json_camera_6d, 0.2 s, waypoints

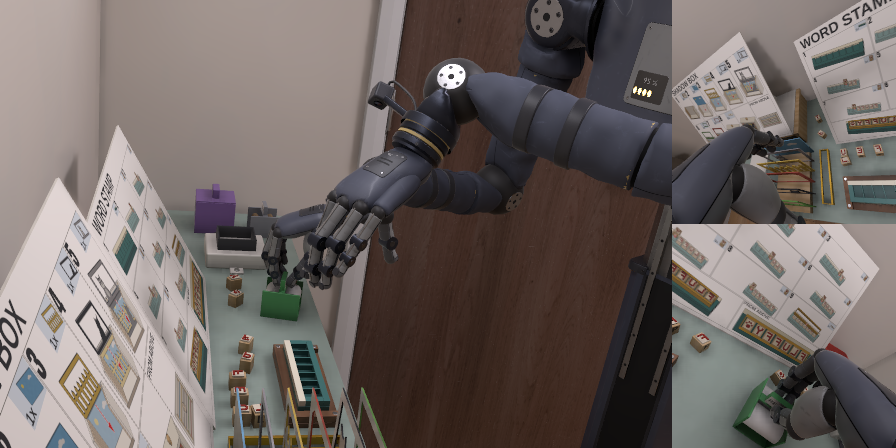R -83 87 1191, -27 90 34, -96 -25 -10, 4, tips 15 36 124, 21 56 125, 4 55 126, -13 50 122, -28 52 109. L 19 43 834, -12 93 35, 78 -13 62, 96, tips 15 12 123, 21 -106 124, 4 -106 125, -13 -107 122, -28 -104 102. Base. Camera 564, 12 -93 -35
{"right": {"position": [-0.083, 0.087, 1.191], "rotation": [0.007, 0.351, -0.936, -0.964, -0.248, -0.100], "gripper": 0.004, "thumb": [0.015, 0.036, 0.124], "index": [0.021, 0.056, 0.125], "middle": [0.004, 0.055, 0.126], "ring": [-0.013, 0.050, 0.122], "little": [-0.028, 0.052, 0.109]}, "left": {"position": [0.019, 0.043, 0.834], "rotation": [-0.616, -0.346, 0.708, 0.778, -0.126, 0.615], "gripper": 0.096, "thumb": [0.015, 0.012, 0.123], "index": [0.021, -0.106, 0.124], "middle": [0.004, -0.106, 0.125], "ring": [-0.013, -0.107, 0.122], "little": [-0.028, -0.104, 0.102]}, "base": [0.000, 0.000, 0.000]}

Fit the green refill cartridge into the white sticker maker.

{"right": {"position": [-0.081, 0.069, 1.185], "rotation": [0.007, 0.351, -0.937, -0.963, -0.249, -0.100], "gripper": 0.000, "thumb": [0.017, 0.052, 0.118], "index": [0.020, 0.049, 0.122], "middle": [0.004, 0.050, 0.123], "ring": [-0.013, 0.051, 0.122], "little": [-0.028, 0.053, 0.109]}, "left": {"position": [0.019, 0.043, 0.835], "rotation": [-0.616, -0.346, 0.708, 0.778, -0.126, 0.615], "gripper": 0.096, "thumb": [0.015, 0.012, 0.123], "index": [0.021, -0.106, 0.124], "middle": [0.004, -0.106, 0.125], "ring": [-0.013, -0.107, 0.122], "little": [-0.028, -0.104, 0.102]}, "base": [0.000, 0.000, 0.000]}
